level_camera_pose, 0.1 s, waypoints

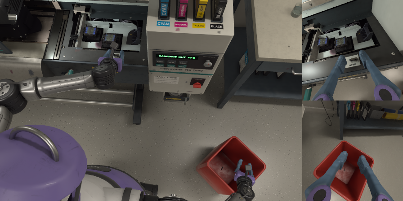R 461 1283 103, 33 65 69, 90 0 -43, 30. L -163 882 521, 6 61 79, 100 0 -8, 37. Camera 1873, -1 94 34, 100 2 0
R615821276533565569590500457030 L459720380506561579600500492037

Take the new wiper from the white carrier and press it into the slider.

R615821276532564570591500458030 L459724382506561579600500492037
